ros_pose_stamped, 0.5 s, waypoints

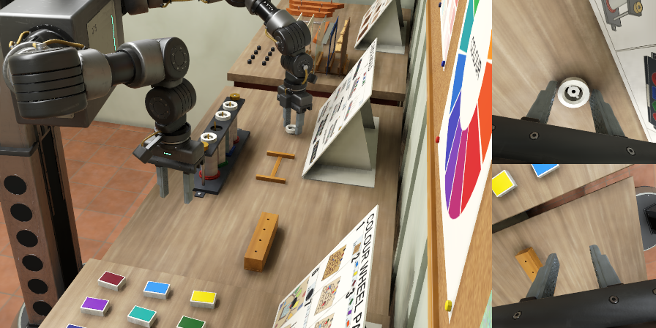R 381 -391 182, 0 0 -100, -96 29 0, 44. L 612 239 20, 0 0 -100, 64 -77 0, 47. Base. Camera 600 -1370 860, -7 85 -52, 100 9 2
right_pose: {position: {x: 0.3813, y: -0.3911, z: 0.1821}, orientation: {x: -0.594, y: 0.804, z: 0.000, w: 0.001}}
right_gripper: {position: 0.0438}
left_pose: {position: {x: 0.6120, y: 0.2393, z: 0.0204}, orientation: {x: 0.940, y: 0.341, z: 0.001, w: 0.001}}
left_gripper: {position: 0.0467}
base: {forward: 0.0000, left: 0.0000, turn_left: 0.000}

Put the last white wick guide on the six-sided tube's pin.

right_pose: {position: {x: 0.3812, y: -0.3912, z: 0.1821}, orientation: {x: -0.594, y: 0.804, z: 0.000, w: 0.001}}
left_pose: {position: {x: 0.6112, y: 0.2389, z: 0.0304}, orientation: {x: 0.940, y: 0.341, z: 0.001, w: 0.001}}
left_gripper: {position: 0.0005}
